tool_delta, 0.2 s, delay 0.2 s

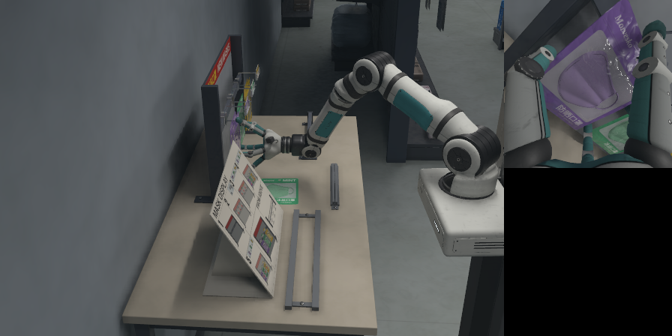R -88 896 1813, -99 -2 11, 11 -1 99, 143, tips 0 -82 147, 106 -34 136, 45 63 147, -46 64 147, -105 -34 136. Base. Camera 1057, -2 48 88, 100 5 0

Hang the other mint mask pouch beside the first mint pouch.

R500500500500500500515t500492500i504498496m507509500r494509500l493498494 B500500500
